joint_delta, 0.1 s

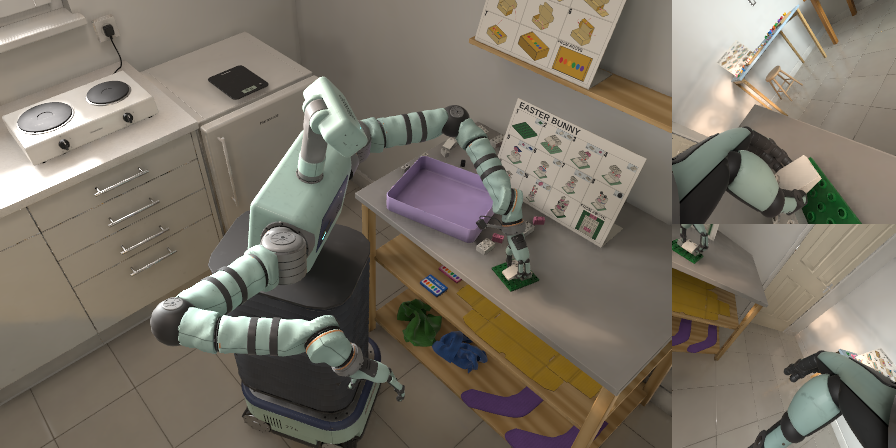R joints 105 134 -93 132 114 -58 26, 378 -420 212, 0 0 -100, 99 17 0, 81, tips 13 -10 103, 18 89 104, 3 90 105. L joints 91 60 -90 91 98 -39 16, 600 147 49, 0 1 -100, -70 72 1, 27, tips 12 -18 105, 17 -58 105, 3 -58 105. Torso joints 178. Base. Camera 572 -1013 1298, -29 66 -70, 93 35 -5

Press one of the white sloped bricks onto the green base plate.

Rt500500500i500500500m500500500 L494495498494490506506485t500489498i500506498m500503499 B500500500
